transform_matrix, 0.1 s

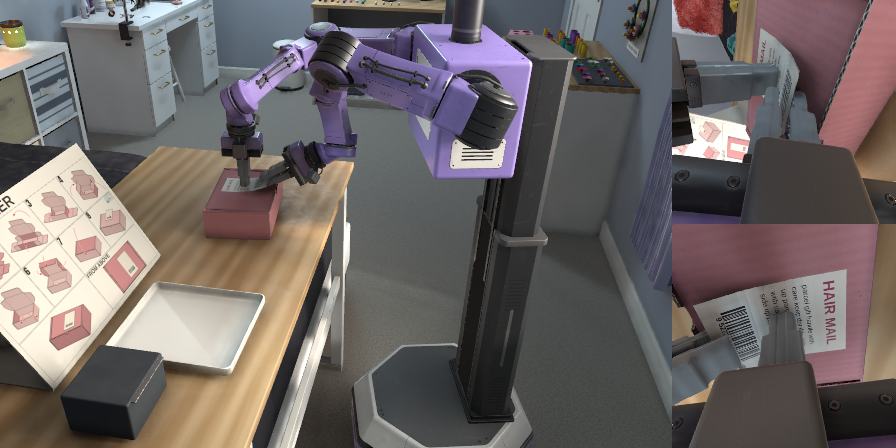R 539 -117 89, 0 0 -100, 99 -11 0, 0. L 483 -113 94, 88 -9 -47, -46 5 -88, 10. Base. Camera 397 1258 750, -6 -86 -50, -100 6 1
right matrix: 0.106 0.994 0.004 0.539 0.994 -0.106 -0.002 -0.117 -0.001 0.004 -1.000 0.089; gripper: 0.000
left matrix: -0.104 -0.465 0.879 0.483 -0.995 0.048 -0.093 -0.113 0.001 -0.884 -0.467 0.094; gripper: 0.010
base: 0.000 0.000 0.000

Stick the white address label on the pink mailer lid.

right matrix: 0.105 0.994 -0.003 0.537 0.994 -0.105 -0.001 -0.117 -0.002 -0.002 -1.000 0.078
left matrix: -0.105 -0.466 0.878 0.484 -0.995 0.048 -0.093 -0.113 0.001 -0.883 -0.469 0.094; gripper: 0.012
